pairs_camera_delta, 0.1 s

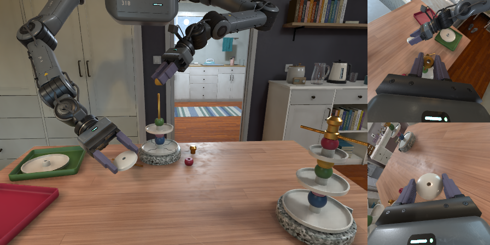R -159 96 593, 78 60 -20, -60 60 -54, 65. L -79 -141 716, -59 76 -27, -64 -24 73, 28. Base. Camera 1186, 1 -95 -30

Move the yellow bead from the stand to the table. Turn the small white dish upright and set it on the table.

R: position x=+14 y=-25 z=-3 rotation rx=+12.0 ry=+5.6 rz=-9.3 grip=-10 | L: position x=+16 y=+11 z=-1 rotation rx=+0.0 ry=+0.0 rz=+0.0 grip=-16 | base forward=+0 left=+0 turn_left=+0.0
